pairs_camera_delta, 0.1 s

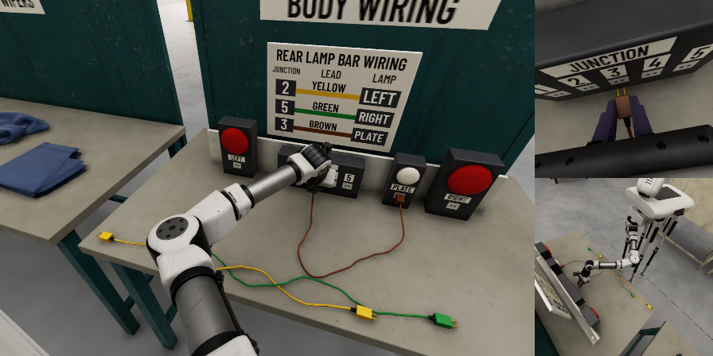R 154 27 848, 18 31 93, 95 18 -24, 21. Base. Camera 604, 0 -79 -62

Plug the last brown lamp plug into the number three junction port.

position x=+0 y=-5 z=+4 rotation rx=+0.0 ry=+0.5 rz=+0.4 grip=-21 | base forward=+0 left=+0 turn_left=+0.0
